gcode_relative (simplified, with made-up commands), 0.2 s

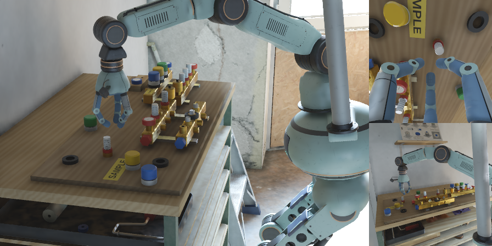R 511 408 111, 1 -1 -100, 90 -43 1, 24, tips 0 -21 146, 17 10 145, -16 10 145. Base. Camera 3 1830 700, 20 -91 -37, -98 -21 0

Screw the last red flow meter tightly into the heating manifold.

G91 G1 X12.1 Y13.4 Z-12.1 A-0.1 B0.0 C8.1 S30.9
